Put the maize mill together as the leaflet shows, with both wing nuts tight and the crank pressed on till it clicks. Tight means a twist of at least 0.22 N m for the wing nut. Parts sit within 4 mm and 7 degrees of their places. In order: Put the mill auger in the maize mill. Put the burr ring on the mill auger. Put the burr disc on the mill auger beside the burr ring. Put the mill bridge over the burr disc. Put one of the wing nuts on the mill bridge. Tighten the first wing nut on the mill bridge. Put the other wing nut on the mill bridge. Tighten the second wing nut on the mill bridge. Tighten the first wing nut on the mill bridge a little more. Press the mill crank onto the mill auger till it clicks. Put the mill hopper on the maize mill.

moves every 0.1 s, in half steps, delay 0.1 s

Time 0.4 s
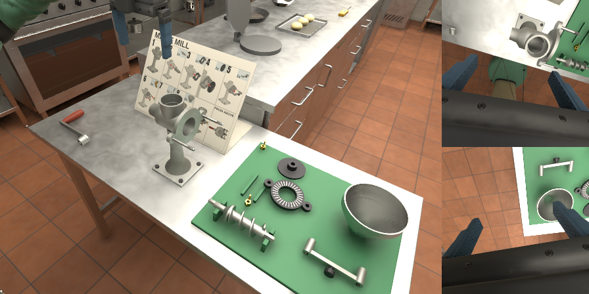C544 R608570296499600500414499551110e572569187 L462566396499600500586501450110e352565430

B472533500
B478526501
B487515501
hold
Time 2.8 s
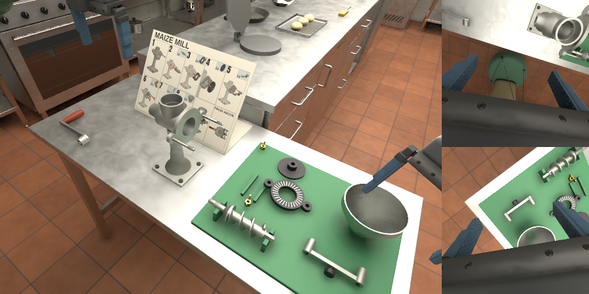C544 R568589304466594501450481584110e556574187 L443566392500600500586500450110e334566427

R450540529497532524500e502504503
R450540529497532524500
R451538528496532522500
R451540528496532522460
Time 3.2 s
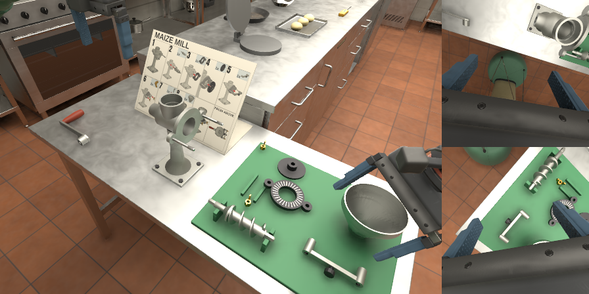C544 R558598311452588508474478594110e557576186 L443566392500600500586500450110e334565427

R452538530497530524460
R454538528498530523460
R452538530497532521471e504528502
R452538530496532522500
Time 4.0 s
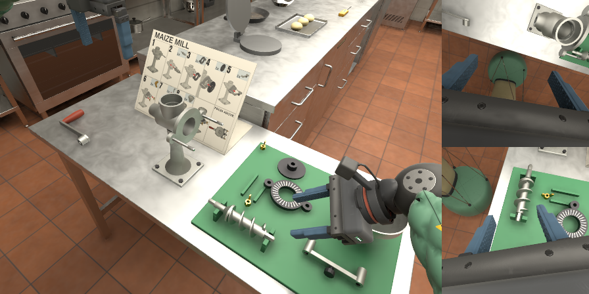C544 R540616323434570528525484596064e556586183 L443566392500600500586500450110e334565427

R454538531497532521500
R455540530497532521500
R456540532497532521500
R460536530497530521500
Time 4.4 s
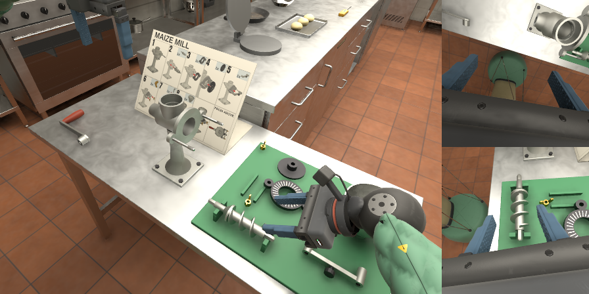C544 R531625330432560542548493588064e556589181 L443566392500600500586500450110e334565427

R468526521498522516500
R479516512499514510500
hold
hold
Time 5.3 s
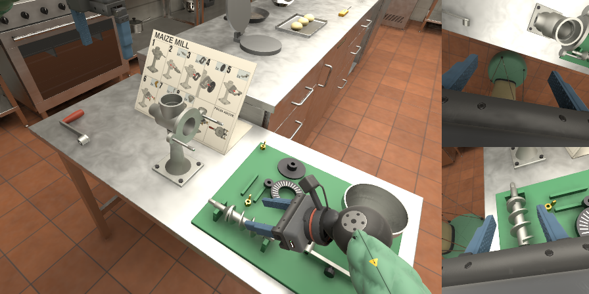C544 R525631335432554551560500580064e556591180 L443566392500600500586500450110e334565427

R473542518499498498500
R484542508499498498500
R492542503
R497538499
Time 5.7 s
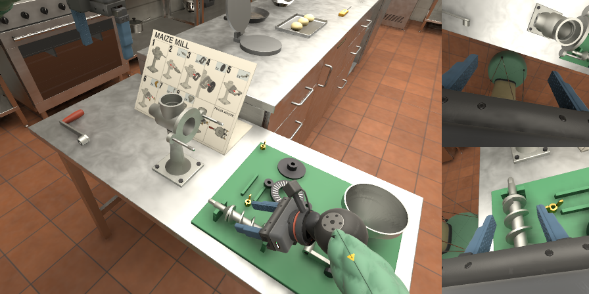C544 R521641338432554549558500581064e558590186 L443566392500600500586500450110e335565427

R499534498e507508514
R496524498
R496512498
hold
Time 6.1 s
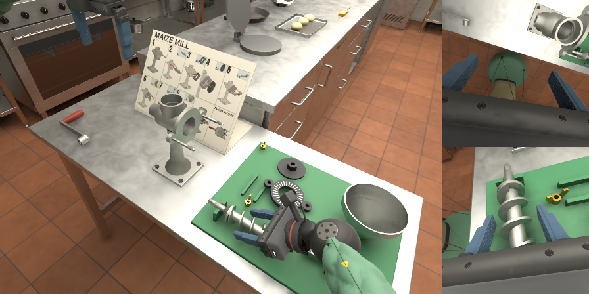C544 R521648338432554549558500581064e558592187 L443566392500600500586500450110e335565427

hold
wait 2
R496494498
hold
hold
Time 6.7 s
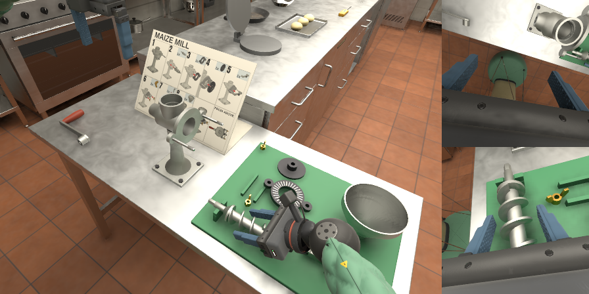C544 R520647338432554549559500581064e558592187 L443566392500600500586500450110e335565427

R497496499
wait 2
R497496499
R497496499500502500460
R497496499500502500460
R497496499500500500460
R497496499500500500460
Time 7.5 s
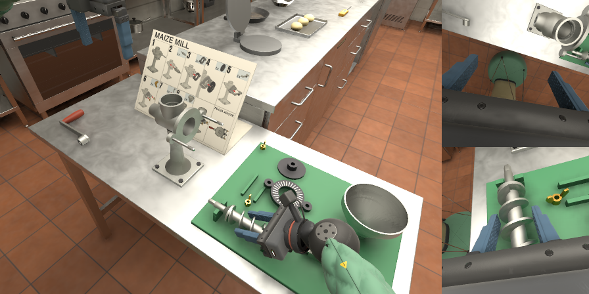C544 R520647338432554550559500581046e558592186 L443566392500600500586500450110e335565427

R497496499500500500490
R497486499500500500490
R497470499500500500490
R497454502
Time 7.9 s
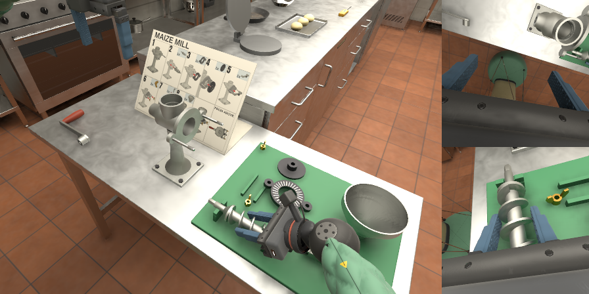C544 R520647338432554550559500581046e558592186 L443566392500600500586500450110e334565427

R496448505
R494442516
R492440527
R488440539
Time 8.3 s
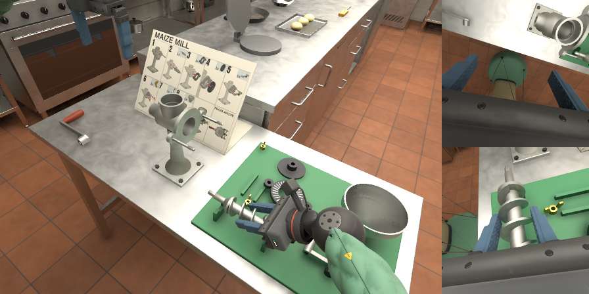C544 R520638339432555549559500581046e558590187 L442566392500600500586500450110e334565427

R485440546
R483436550
R483436550502498499500e515464562
R485438549e513460566
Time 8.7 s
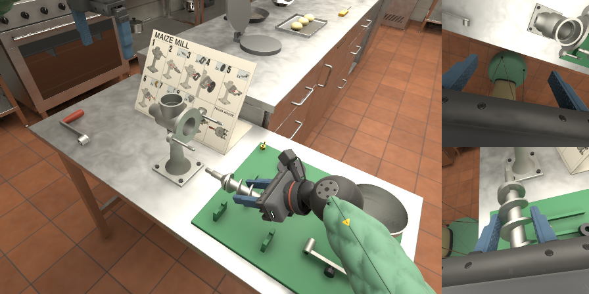C544 R517626349432555549559500581046e561585196 L443566392500600500586500450110e334565427

R486436551
R482442548
R478448546501500502500
R477462537
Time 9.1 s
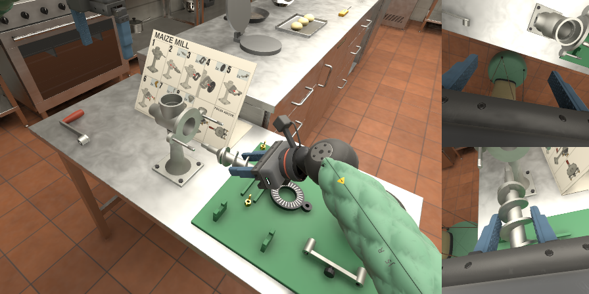C544 R515615359432555549558500581046e563578206 L443566392500600500586500450110e334565427

R478478524
R483492511
R491494501
hold
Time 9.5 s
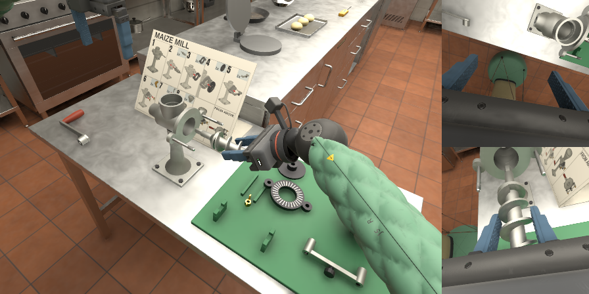C544 R511611365432555549558500581046e564575213 L443566392500600500586500450110e335565427

hold
R496494501
R486496507501500502500
R474498515502500503500e502492532
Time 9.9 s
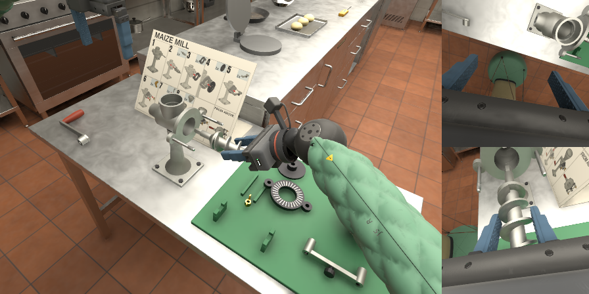C544 R511611365432555549558500581046e564575213 L443566392500600500586500450110e334565427

R461496524
R454494531
R449494535501500502500
R447494533
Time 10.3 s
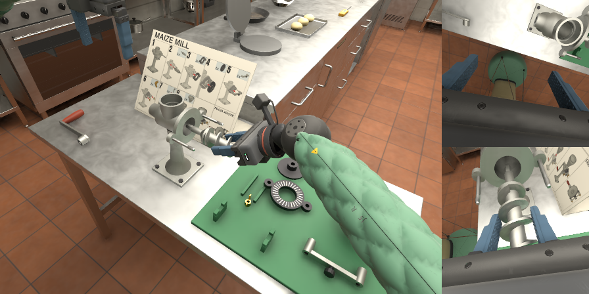C544 R504611370432554549558500581046e564572219 L443566392500600500586500450110e334565427

R452492530e501484555
R457492526
R462494523
R465494519
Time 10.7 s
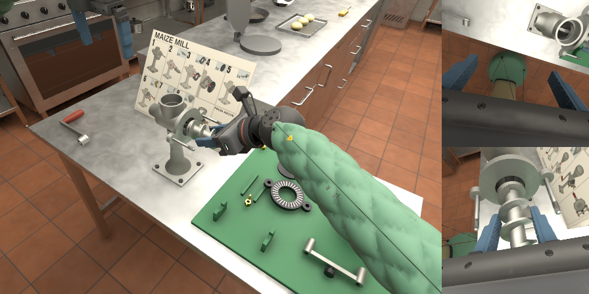C544 R494611377431554549558500581046e564568228 L443566392500600500586500450110e335565427

R466494521
R469492518
R479494512
hold
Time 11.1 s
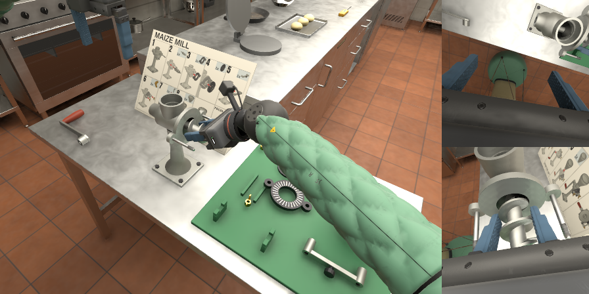C544 R488611382431554549558500581046e564566235 L443566392500600500586500450110e335565427

hold
hold
R496496498500500500514
R496496501500500500508
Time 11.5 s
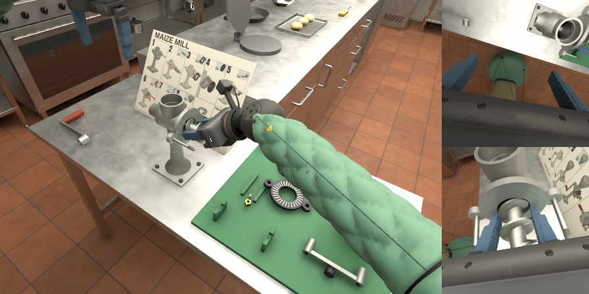C544 R487611382431553549558500581046e564566235 L443566392500600500586500450110e335565427

hold
hold
hold
hold
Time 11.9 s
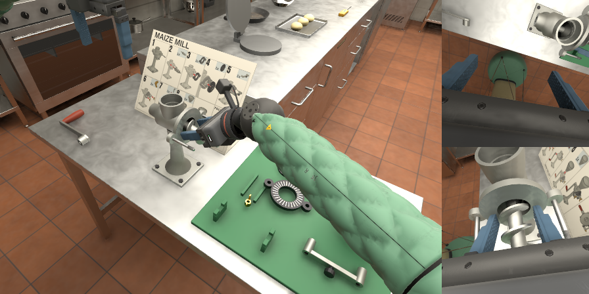C544 R487611382431553549558500581054e564566236 L442566392500600500586500450110e335565427

R504498492501500502500
R519500482503498505500e504522485
R533502473504498507500
R536502471504500507500
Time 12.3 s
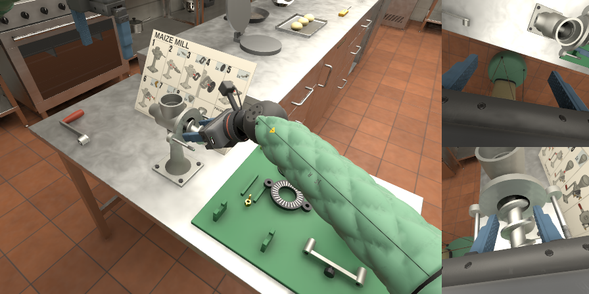C544 R489611381430552549558500582054e564568233 L442566392500600500586500450110e335565427

R534502472504500507500
R534502475506500506500
R529502478506500506500
R522500483503500505500
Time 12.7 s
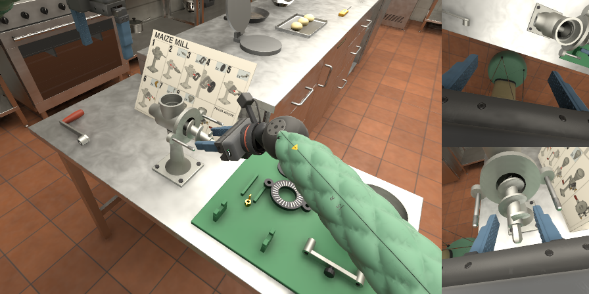C544 R497612375428546551558500582054e565575224 L443566392500600500586500450110e335565427

R512498489
hold
hold
hold
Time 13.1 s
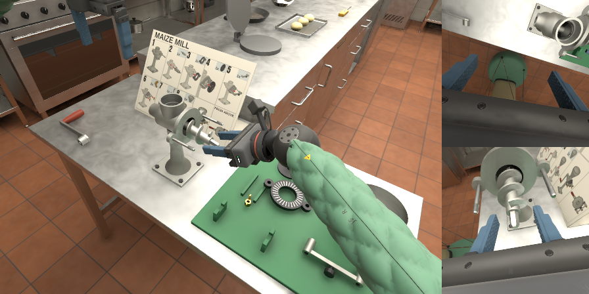C544 R500613373427544552558500582054e565578221 L443566392500600500586500450110e335565427

hold
R498502494500502500476
R501504490500502500460
R502502492500502500460
R499498498500500500469
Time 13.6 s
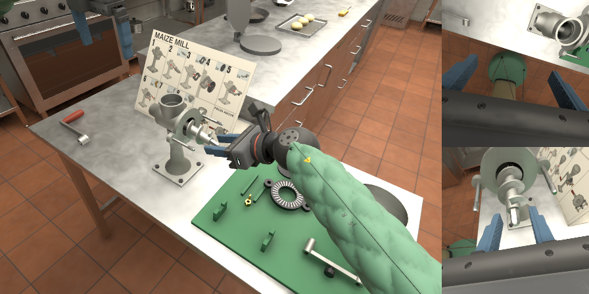C544 R500614372427544552558500581031e565578219 L443566392500600500586500450110e335565427

R497498499500500500500
hold
R496492501496500493500
R495486503491498487500e499468527
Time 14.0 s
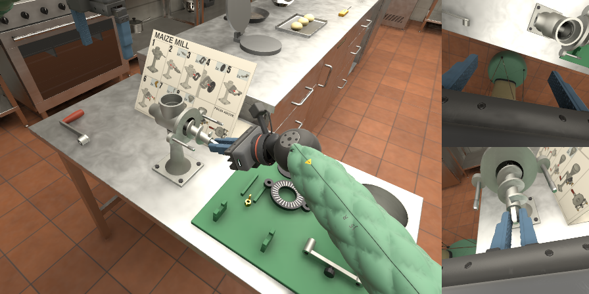C544 R501614372427544553559500581013e565579219 L443566392500600500586500450110e335565427

R490482507490498485500e497460536
R485484510492498488500
R478488514
R471492517499498498500
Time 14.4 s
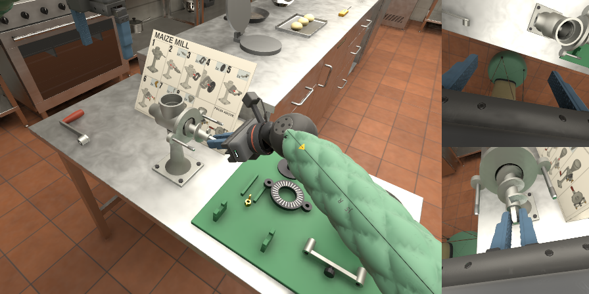C544 R500612373431554549558500582013e564572223 L442566392500600500586500450110e335565427

R467492520501500502500
R466492521
R467494520
R467496520
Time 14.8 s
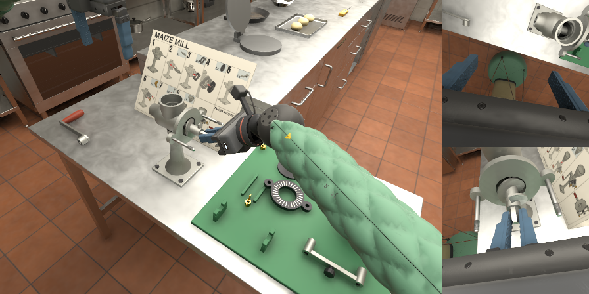C544 R494611377431555548558500582013e564569229 L443566392500600500586500450110e335565427

R474494515e499494534
R480494509e497492528
R488494503e499500520
hold
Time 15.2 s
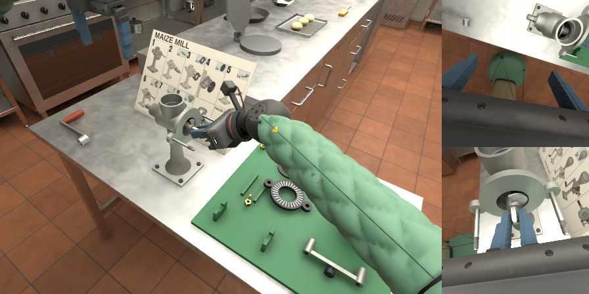C544 R489611381431554548558500582013e564567234 L443566392500600500586500450110e335565427

hold
hold
R494498502500498500517
hold
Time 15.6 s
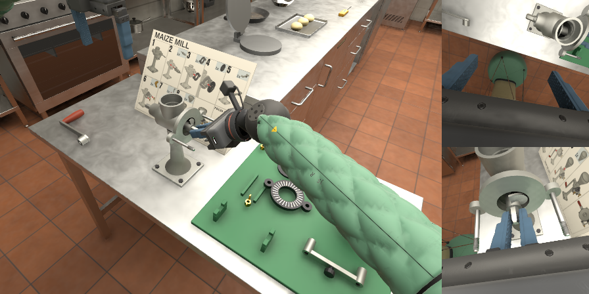C544 R489611381431554548558500582013e564567234 L443566392500600500586500450110e335565427

hold
hold
R502496496
R524492482
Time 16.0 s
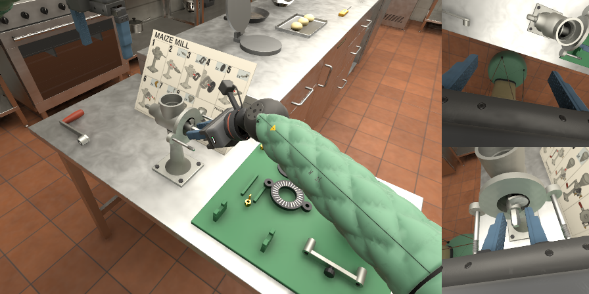C544 R488611381431554548557501582030e564567235 L442566392500600500586500450110e335565427

R547492466499502498500
R564504462493504493500
R566518470486506486500e498492479
R569532480479510480500e495476496
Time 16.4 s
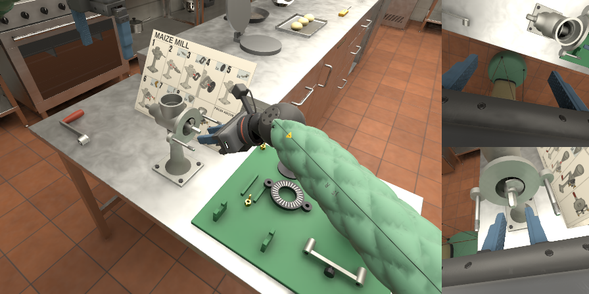C544 R497611376432556548558501581030e564569227 L443566392500600500586500450110e335565427

R569542485474512476500e494470506
R571546484473512475500e494472516
R575546483472512473540
R574546481473512475540e500492522
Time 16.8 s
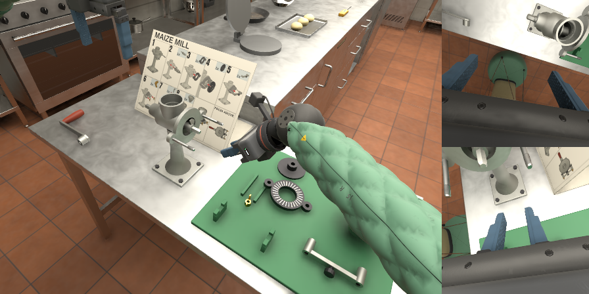C544 R512620372446573542565505576030e563564225 L442566392500600500586500450110e335565427

R574546481472512473540e502500528
R574546481472514473540e501500531
R573544483472512473540e503508534
R574544481473512475540e501500538
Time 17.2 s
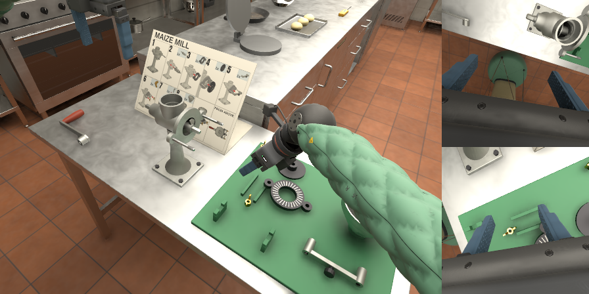C544 R526629369461586532571506570068e563563227 L443566392500600500586500450110e335565427

R574544481473512475500e502506539
R574542481472514473500e503510541
R571542481475512473500
R555530485481508479500
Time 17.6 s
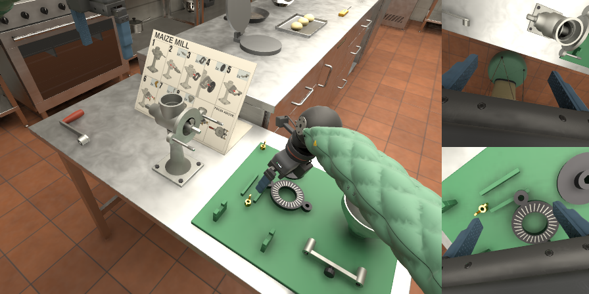C544 R544640365482597515579506561110e563564232 L442566392500600500586500450110e335565427

R535520488486506486500e501506533
R514506496e502510528
Re502508521
hold
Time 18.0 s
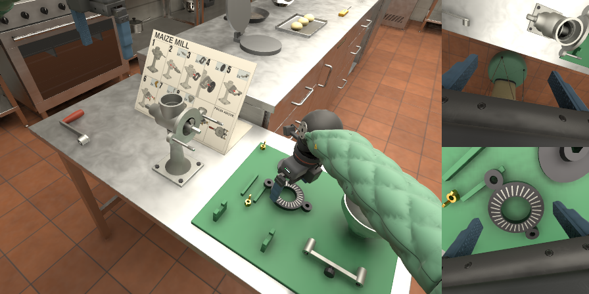C544 R553645362492600505582503557110e563565235 L443566392500600500586500450110e335565427

R497496499499500498500
hold
R497500499
R496514498
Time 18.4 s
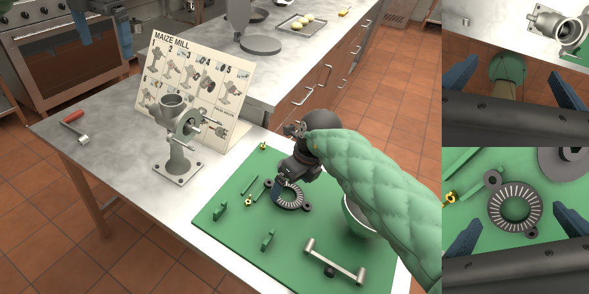C544 R553645363493600504582503557110e563565236 L443566392500600500586500450110e335565427

R495530496500502500500
R496532498
R497524499
R497510499
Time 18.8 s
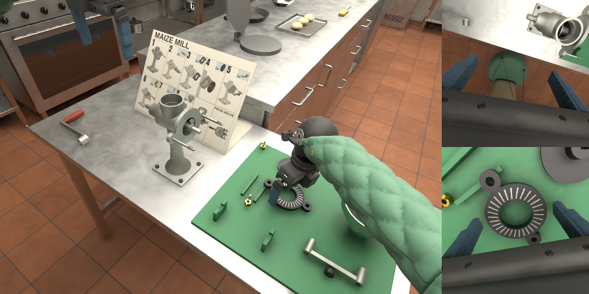C544 R553650362493600504583503556110e564567236 L443566392500600500586500450110e335565427

hold
hold
R497496499500500500460
R497496499500500500460
R497496499500500500460
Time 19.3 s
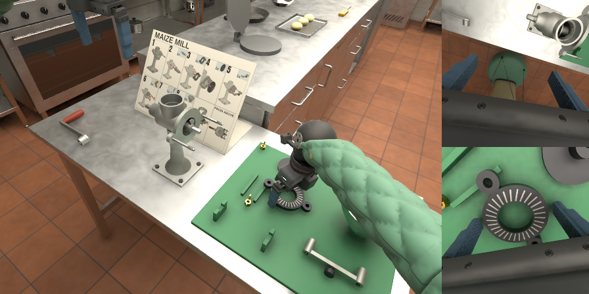C544 R553652362493600504583503556110e564567236 L442566392500600500586500450110e335565427

R499496498500500500460
R499496498500500500460
R497496499500500500490
R497492499502500499490
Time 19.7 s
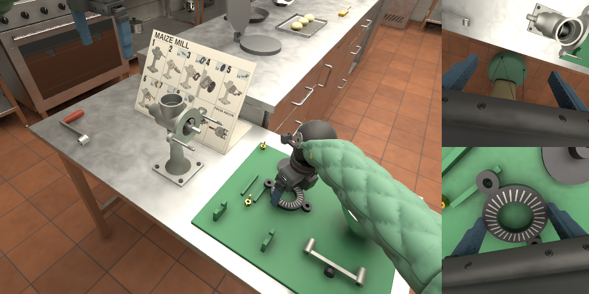C544 R553652362493600504583503556092e564567236 L443566392500600500586500450110e335565427

R496472501503498501490
R491450501506496501500
R483446504516490502500
R475458505524484503500
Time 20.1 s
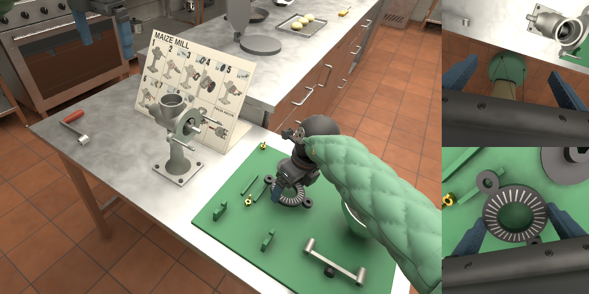C544 R552647363492599507582502558092e564567235 L443566392500600500586500450110e335565427

R470466508529480504500e502514470
R470472508531480503500e502516470
R468474510533478502500e502522467
R467474508531478503500e503528469
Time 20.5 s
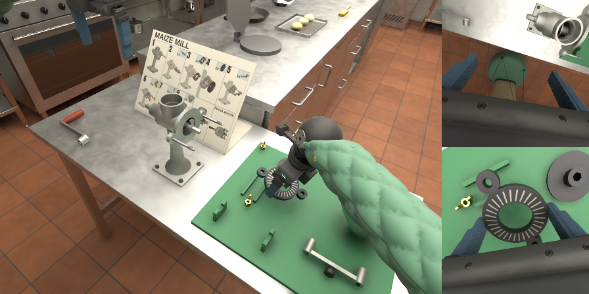C544 R546641365488596526573490568092e564569226 L443566392500600500586500450110e335565427

R467474508532478505500e502526470
R467472508532478505500
R466472506532478505500
R466472506532478505500
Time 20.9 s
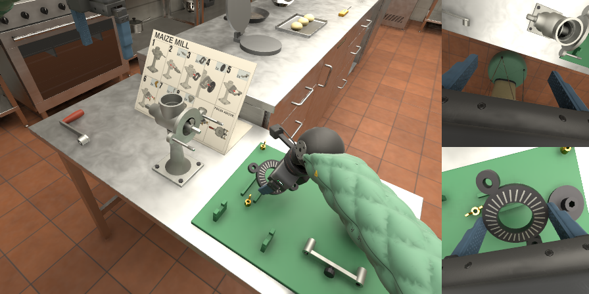C544 R540636367480587545562476575092e564574217 L443566392500600500586500450110e335565427

R466472506532480505500
R466472506532480505500
R466472506531478503500
R466472506534478504500
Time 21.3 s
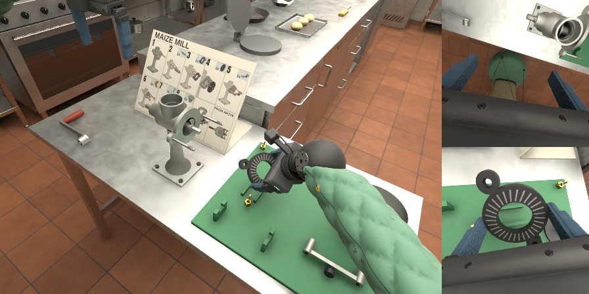C544 R533632368469574559551461576092e564580210 L443566392500600500586500450110e335565427

R465472505532478505500
R466472503532478505500
R465470505532478505500
R466470503532480505500
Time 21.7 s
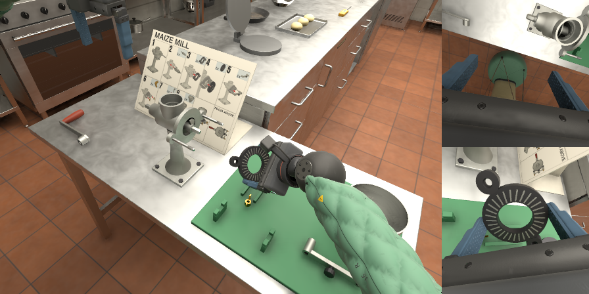C544 R527627369457559569540444573092e563585206 L443566392500600500586500450110e335565427

R465472502531480503500
R465472502531478503500
R465470502532478505500
R465470502532478505500e504528514
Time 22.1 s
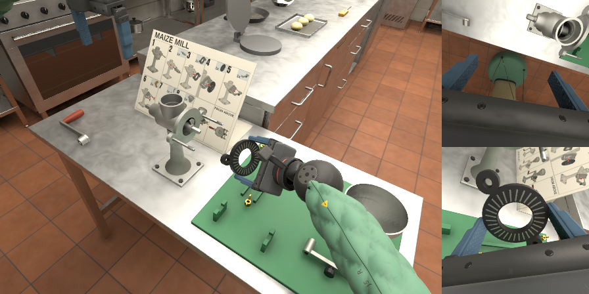C544 R520622370445542572531430564092e563590205 L443566392500600500586500450110e335565427

R467470501532478505500e504524517
R467470501532478505500
R464472500534478504500
R464470500533478502500
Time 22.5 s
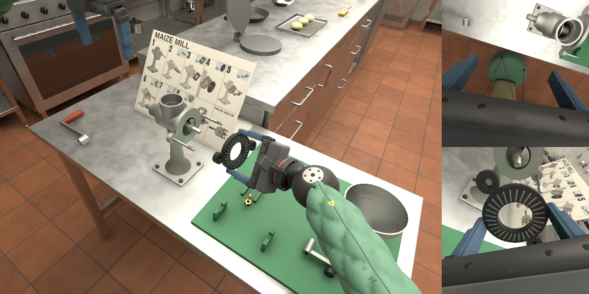C544 R513617370432523570525418551092e564595206 L443566392500600500586500450110e334565427

R466470499531480503500
R467472498531480503500
R465474502529482504500
R463478506524484503500
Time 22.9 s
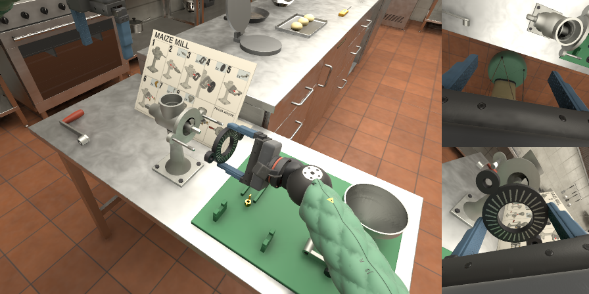C544 R507612370422507562520408534092e564601210 L443566392500600500586500450110e335565427

R468486510514490503500
R477492508
R486494504
hold
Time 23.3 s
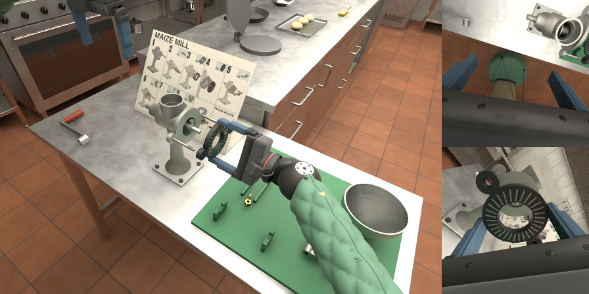C544 R501610372419500558520406528092e565605215 L443566392500600500586500450110e335565427

R497494499
hold
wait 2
R491496504
R484494508
